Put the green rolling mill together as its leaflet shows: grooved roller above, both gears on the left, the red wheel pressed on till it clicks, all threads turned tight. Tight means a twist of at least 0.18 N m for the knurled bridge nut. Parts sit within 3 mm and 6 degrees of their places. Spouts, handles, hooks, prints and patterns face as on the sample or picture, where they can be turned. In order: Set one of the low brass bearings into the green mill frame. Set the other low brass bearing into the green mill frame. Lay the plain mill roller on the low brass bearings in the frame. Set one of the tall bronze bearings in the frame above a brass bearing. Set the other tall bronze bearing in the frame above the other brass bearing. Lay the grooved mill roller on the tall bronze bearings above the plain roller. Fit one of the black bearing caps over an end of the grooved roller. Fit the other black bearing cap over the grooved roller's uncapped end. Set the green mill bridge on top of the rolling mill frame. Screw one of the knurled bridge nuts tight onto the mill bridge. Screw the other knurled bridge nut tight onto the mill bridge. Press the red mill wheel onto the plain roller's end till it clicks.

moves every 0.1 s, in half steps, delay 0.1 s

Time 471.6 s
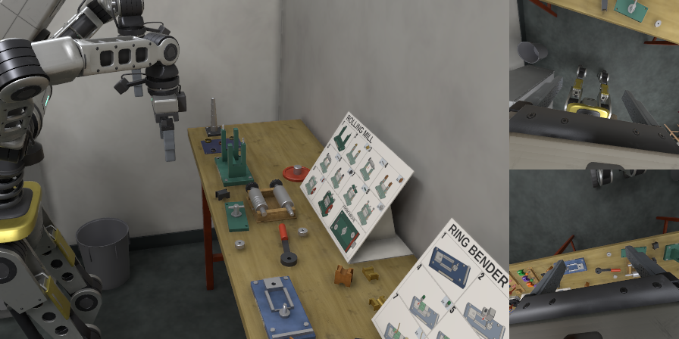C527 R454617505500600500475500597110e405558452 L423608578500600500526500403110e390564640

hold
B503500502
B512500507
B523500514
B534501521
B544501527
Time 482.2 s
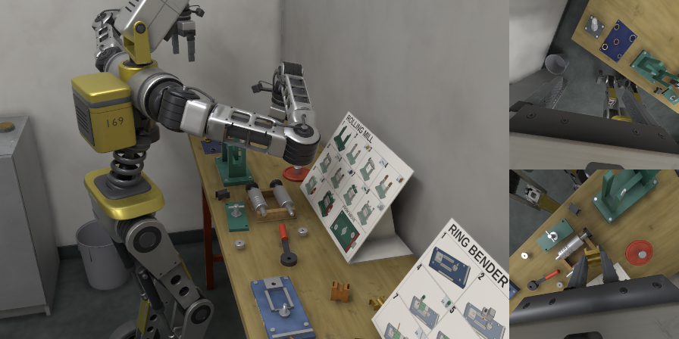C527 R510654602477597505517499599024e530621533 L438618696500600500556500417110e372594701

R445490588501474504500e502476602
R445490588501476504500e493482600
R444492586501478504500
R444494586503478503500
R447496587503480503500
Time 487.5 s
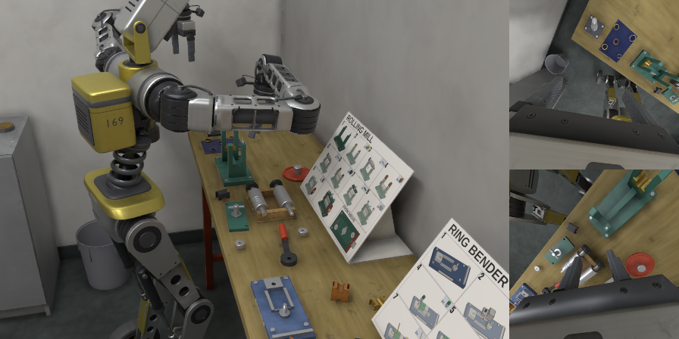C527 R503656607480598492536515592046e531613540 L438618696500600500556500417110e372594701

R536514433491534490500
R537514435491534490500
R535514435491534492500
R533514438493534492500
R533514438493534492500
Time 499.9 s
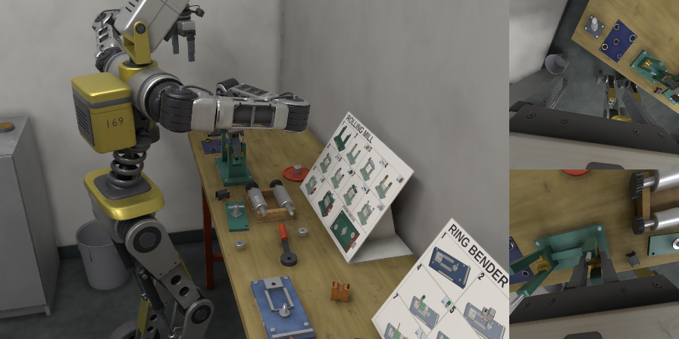C527 R487680620510599502523499403024e526622563 L438618696500600500556500417110e372594701

R500530500
R500514500
hold
hold
R500500500500500500512
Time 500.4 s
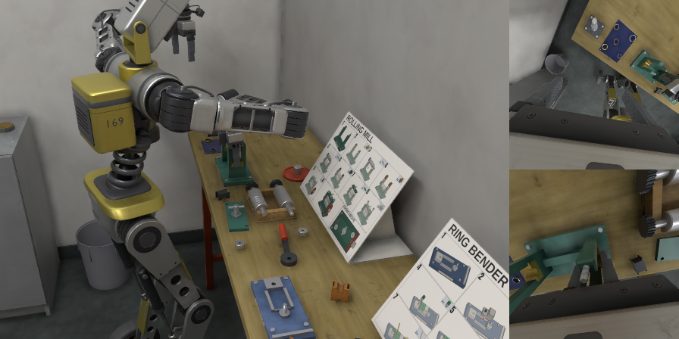C527 R487685620510599502523500403024e525624563 L438618696500600500556500417110e372594701

hold
hold
hold
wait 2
R500478500500500500521
R500452500
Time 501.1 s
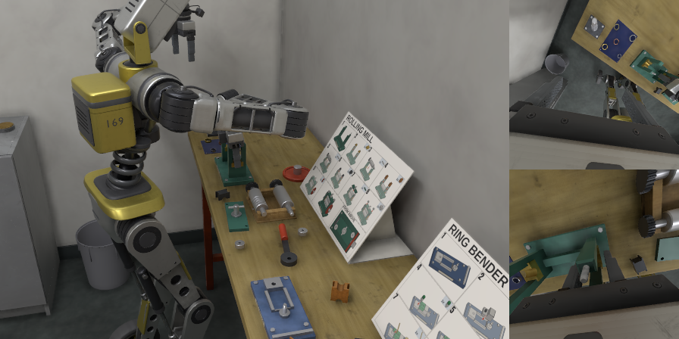C527 R487684620510599502523500403054e525623563 L438618696500600500556500417110e372594701

R500424500
R502406499
R507402494500496500500
R514414483498490501500e511444482
R527446471496480501500e514462462 Le498496499
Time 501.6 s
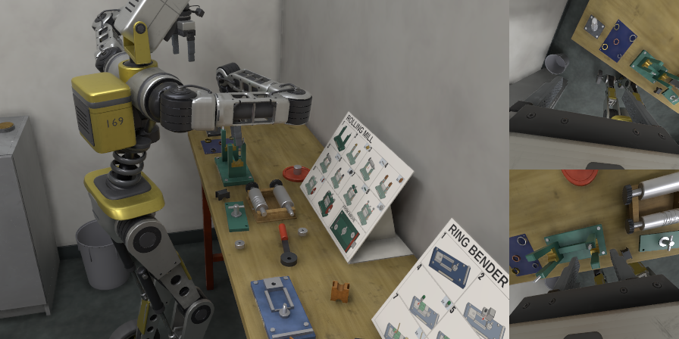C527 R488660619510599502527500404057e528610561 L438619696500600500556500417110e373594701

R537478462496468501500
R538498459496464501500
R535506462496464501500
R532506467496464501500
R529508470496464501500
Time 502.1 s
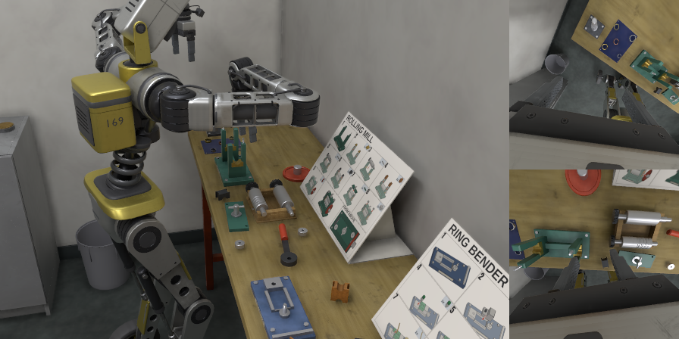C527 R498658609508600502556497417057e531609546 L438618696500600500556500417110e372593700

R529508470496464501500
R529510470497462503500
R527510471497462503500
R525510472496464501500
R525510472496464501500
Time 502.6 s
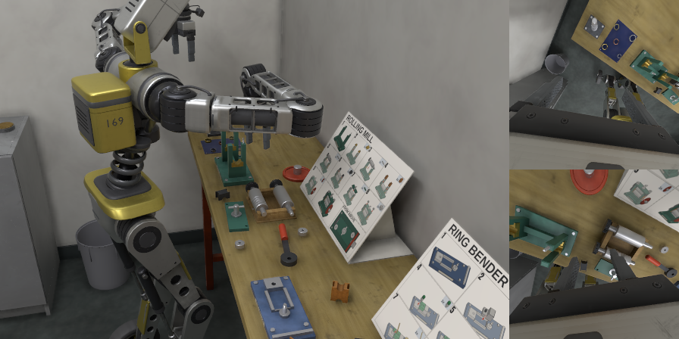C527 R505660600506600501581496442057e531610534 L438618696500600500556500417110e372593700

R527512471497464503500
R527514473499462502500
R525514474498462501500
R525514472498464501500
R527516471499464502500
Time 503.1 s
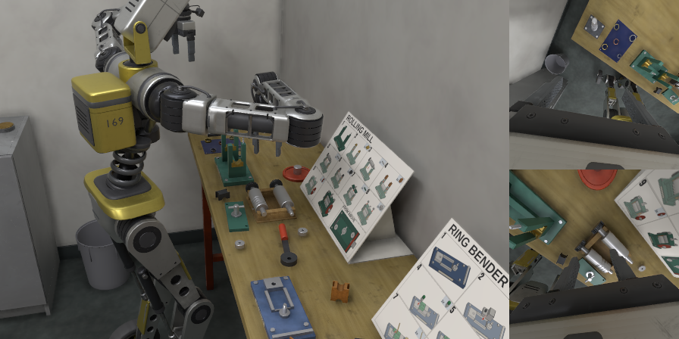C527 R512664593503600501596497474057e529612523 L438618696500600500556500417110e372593700

R527520473499464502500
R527524473499464502500
R525528472499462502500
R525534472499462502500
R525544474498464501500
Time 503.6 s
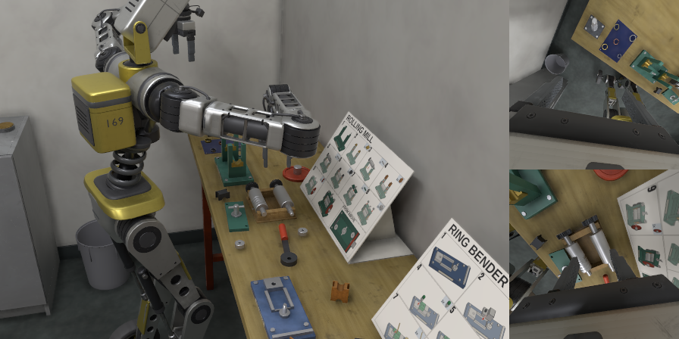C527 R520671585501600500600499509057e526614513 L438618696500600500556500417110e372593700

R522552477500470500500
R514552485500482500500
R508546491
R501526498
R500508500
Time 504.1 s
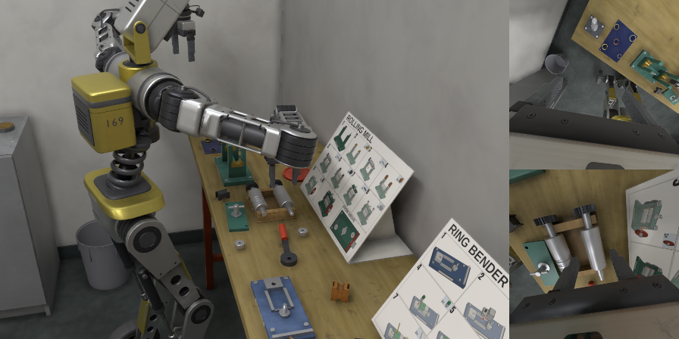C527 R523683581500600500597500524057e525618510 L438618696500600500556500417110e372593700

hold
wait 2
R501512502e502500506
R501528502e502504506
R500544500e500514506
R499552498501500502500e499516504
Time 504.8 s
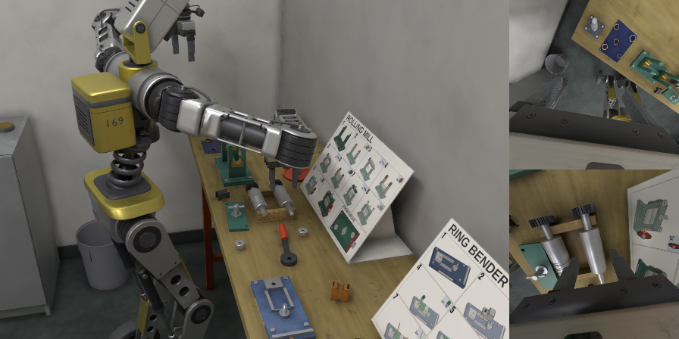C527 R523688581500600500597500523057e525619511 L438618696500600500556500417110e372593700

R500542500e499514504
R500526500
R500512500
hold
hold
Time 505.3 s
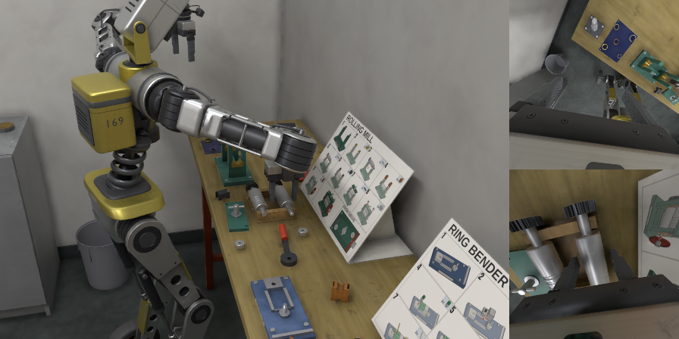C527 R523696581500600500597500523057e525622512 L438618696500600500556500417110e372593700

R500500500500500500475
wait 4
R500500500500500500491
hold
hold
R500480500
R501456502
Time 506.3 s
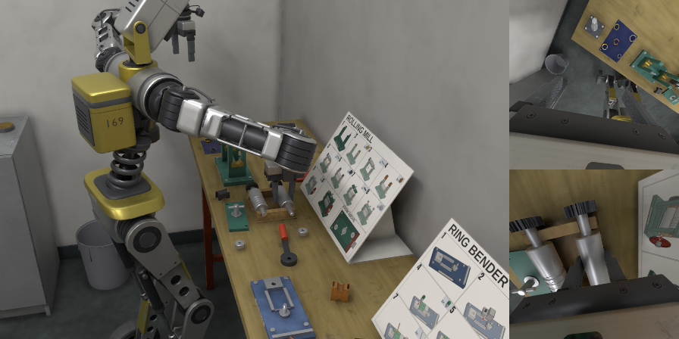C527 R523696581499600500597501523038e525622511 L438618696500600500556500417110e372593700

R498420507
R493396512
R487382521
R480386531
R469400543
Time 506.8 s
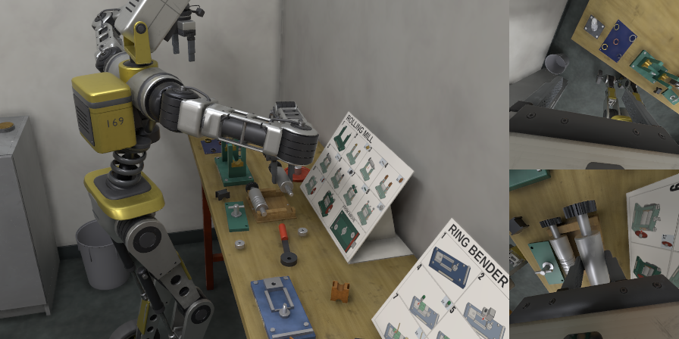C527 R521674584499600500597501523038e526614513 L438618696500600500556500417110e372593700

R460414554e520470559
R453430566e521466575
R449444574
R443458576
R440466579
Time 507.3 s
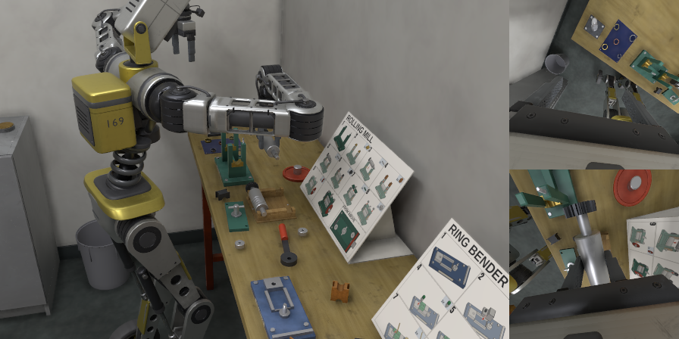C527 R509657601500600499597501523038e531607535 L438618696500600500556500417110e372593700

R441476581
R439482581
R439488581
R439492581
R442502578
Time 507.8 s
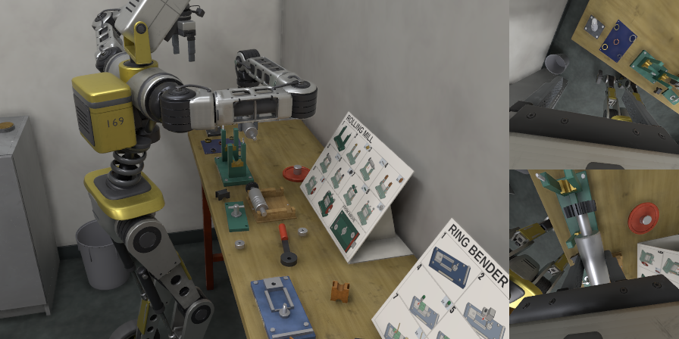C527 R493654623500600499597501523038e527606563 L438618696500600500556500417110e372593700

R448514570
R466524546
R485526519
R497512505
R500498500
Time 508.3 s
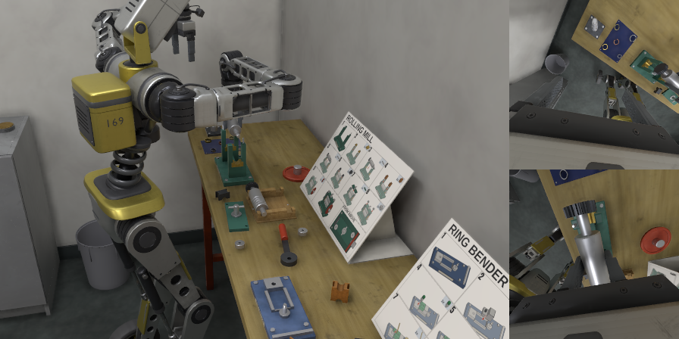C527 R483661636500600499597500523038e522609575 L438618696500600500556500417110e372593700

hold
hold
hold
R502506499
R502524499502498499500
R501538498
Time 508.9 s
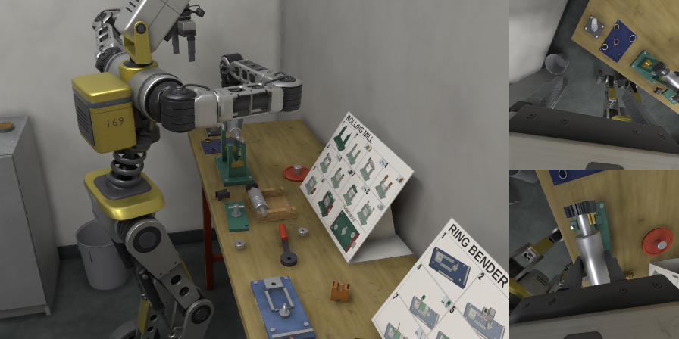C527 R483664636500600500597500524038e522611575 L438618696500600500556500417110e372593700

R499540498
R498542499
R498540501
R500530500
R500518500
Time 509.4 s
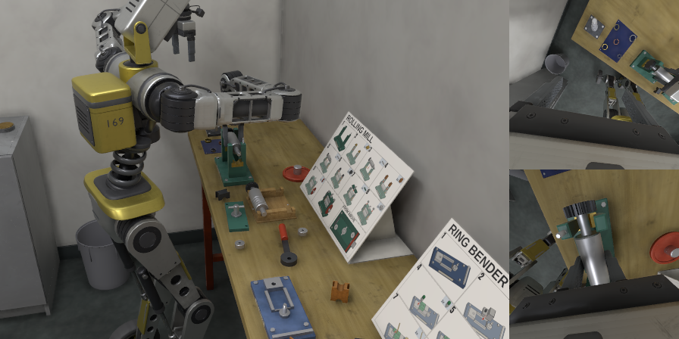C527 R483678636500600500597500524038e521618574 L438618696500600500556500417110e372593700

R499510498
R498510499
R498510501
R498508501
R500500500
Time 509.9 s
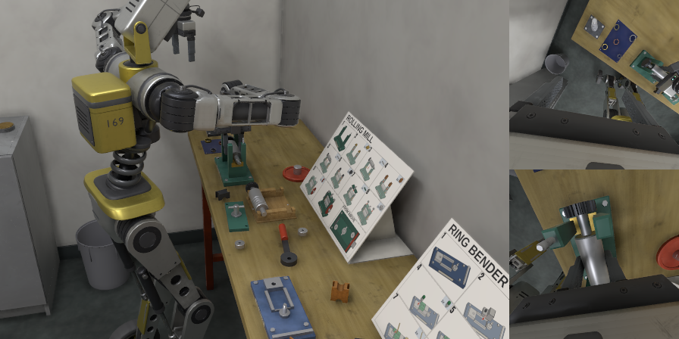C527 R483684636500600500597500524038e520621574 L438618696500600500556500417110e372593700

R500494500
hold
hold
R500500500502500499513
hold
hold
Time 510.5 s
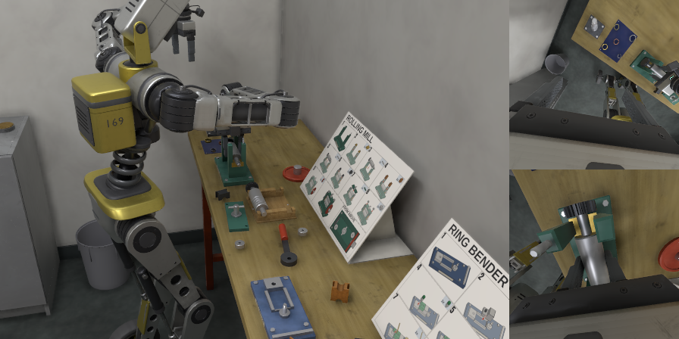C527 R483685636500600501597500524051e520621574 L438618696500600500556500417110e372593700

hold
hold
hold
R499502498
hold
hold
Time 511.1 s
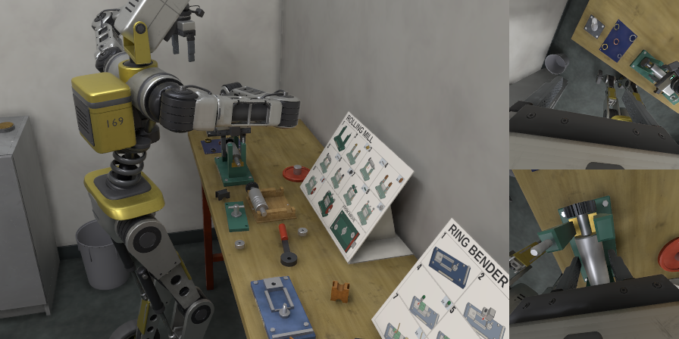C527 R483685636500600501597500524051e521621574 L438618696500600500556500417110e372593700

R500478500498500501495
R500452500
R500424500
R501404498
R506400486
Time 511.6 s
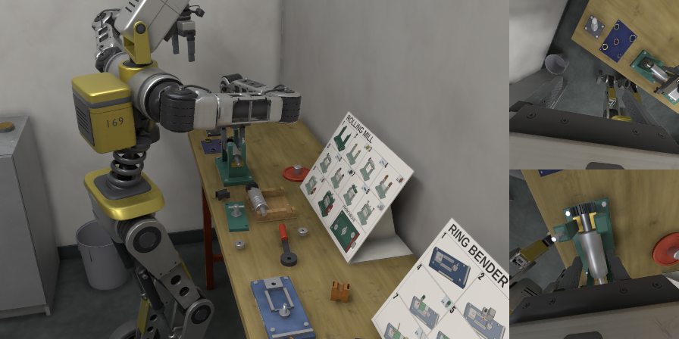C527 R483672636500600500597500524046e522613574 L438618696500600500556500417110e372593700

R514412469500496500500
R526446442500492500500
R537478416500488500500
R544498403500486500500
R544508403500484500500
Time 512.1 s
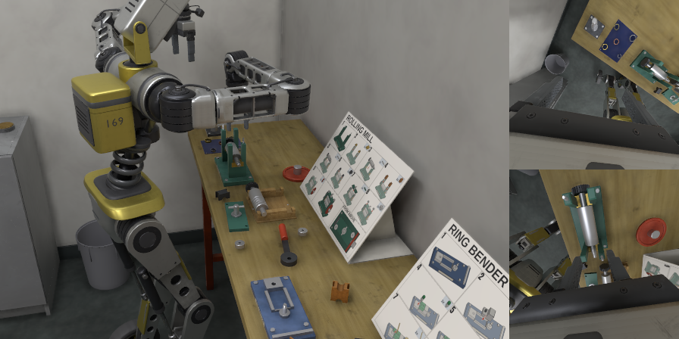C527 R490657621500600501595499531046e529607556 L438618696500600500556500417110e372593700

R544514403498482501500
R544518403498480499500
R544518403498480499500
R542518404498480501500
R542518404498480501500e476496378
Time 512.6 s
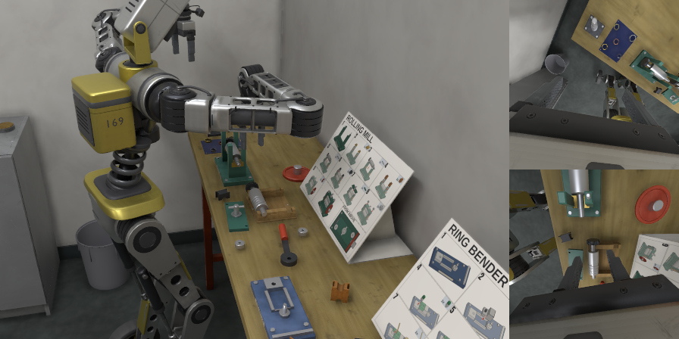C527 R502660594501600501588499547046e530610524 L438618696500600500556500417110e372593700

R544518403498478501500e463498377
R544516403500478500500e450500382
R542518404500478500500
R542516404500476500500
R544516403498476499500
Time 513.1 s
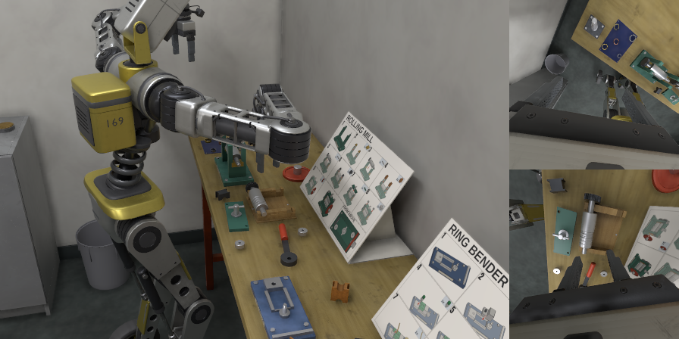C527 R514665567500600501576499564046e514609492 L438618696500600500556500417110e372593700

R544516403498476499500
R544518403498476501500
R544518403500478500500
R544518403500478500500
R544516403499476498500
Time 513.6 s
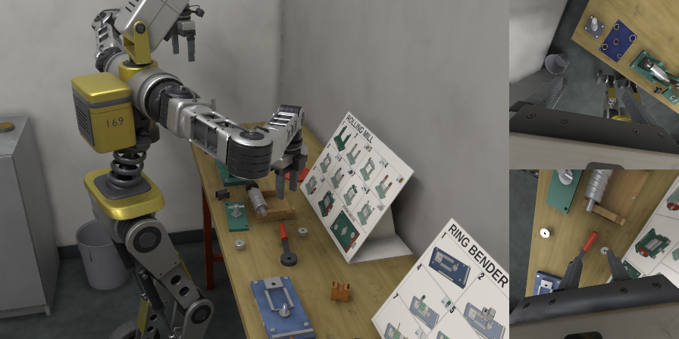C527 R526670540500600501561500579046e494606474 L438618696500600500556500417110e372593700

R542516404498476499500e448494472
R542516404498478501500e456498480
R544516405500478500500e464498484
R543518406500480500500
R543518406499480498500
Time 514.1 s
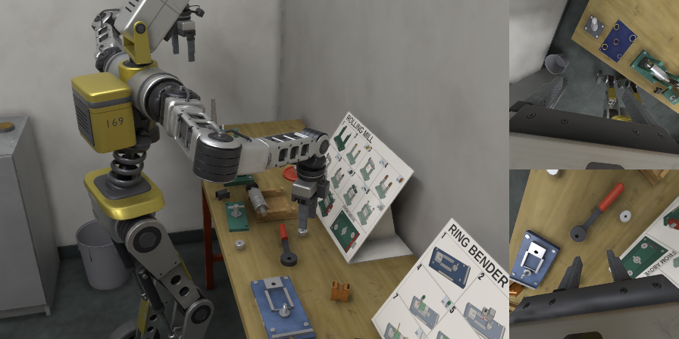C527 R537675513500600501543500590046e482605468 L438618696500600500556500417110e372593700

R542520404498482499500
R542520404498482501500
R543524406500484500500
R541526414499486498500e514510504
R529528437499490498500
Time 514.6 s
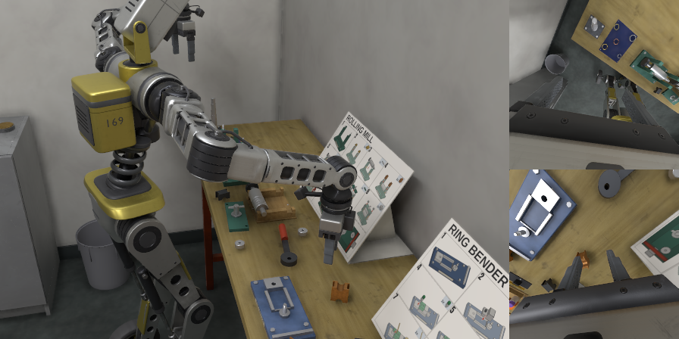C527 R549681487500600501528500596046e483605469 L438618696500600500556500417110e372593700

R518528463
R508518485498498501500
hold
hold
hold
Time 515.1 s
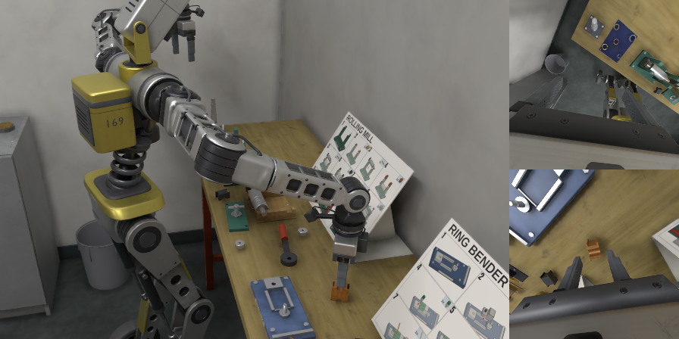C527 R552686480500600500524500597046e485605470 L438618696500600500556500417110e372593700

hold
R498520501
R498540501
R500544500
R500536500
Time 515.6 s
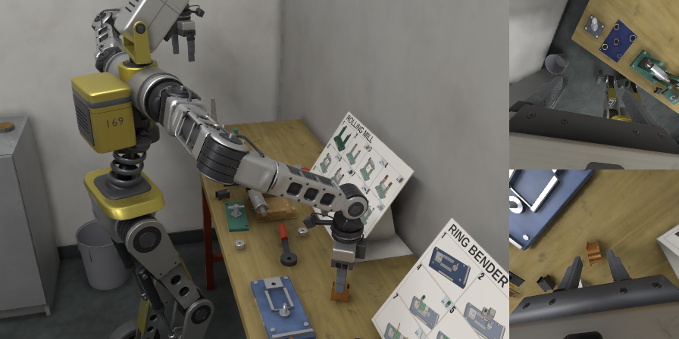C527 R552692480500600500524500597046e488606471 L438618696500600500556500417110e372593700

R499520498
hold
hold
R501500502502500499475
hold
hold
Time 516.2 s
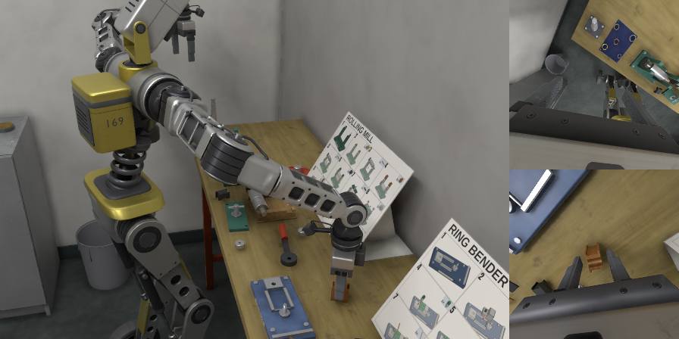C527 R552695480500600501524499597026e489606471 L438618696500600500556500417110e372593700

hold
hold
R500498500500500500496
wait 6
R498476501
R496450507
R486432529500498500500
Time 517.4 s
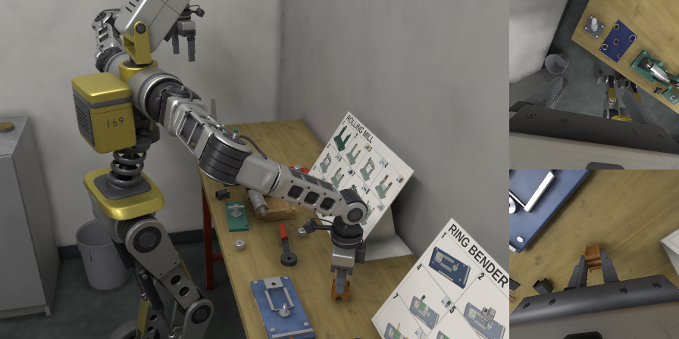C527 R552690480500600501524499597024e486605470 L438618696500600500556500417110e372593700

R478424553500496500500e464496486
R470434572500494500500
R463448584500494500500
R459462592500494500500
R458470596501492502500
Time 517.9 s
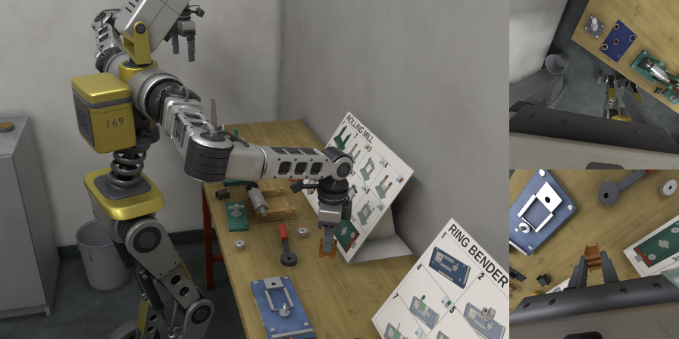C527 R543674500501600500519500598024e480604468 L438618696500600500556500417110e372593700

R459476598501492502500
R459480598500492500500e523508508
R459480598500492500500e533512513
R459480598502492501500e544510520
R459482598501492502500e553510524
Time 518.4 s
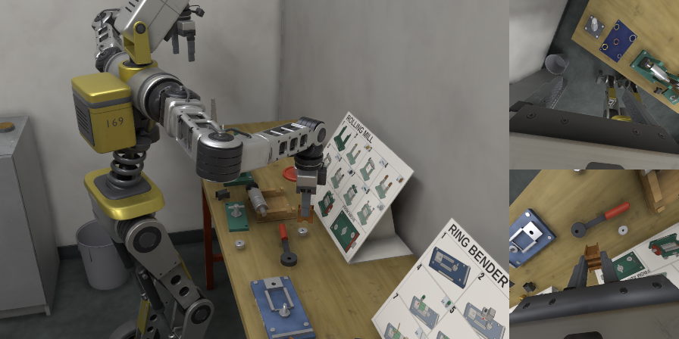C527 R532668527501600500512500599024e488605471 L438618696500600500556500417110e372593700

R457480599500490500500
R457480599502490499500
R459480598502492501500
R459480598501492502500
R459480598500490500500
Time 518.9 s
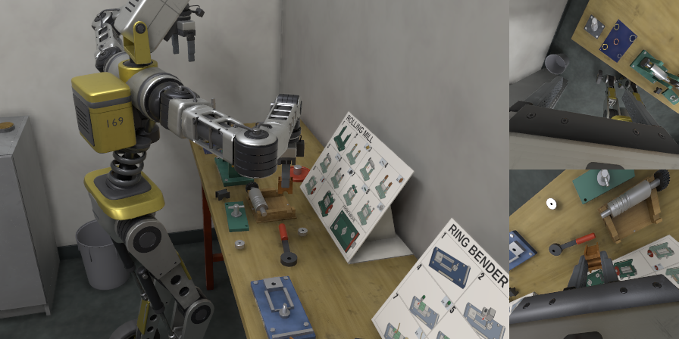C527 R520662555500600500503500600024e507608484 L438618696500600500556500417110e372593700

R459480598500490500500
R458480596501490502500e572500599
R458482596501490502500e563496606
R459480598502492499500e554494615
R457480599502492499500e543492621
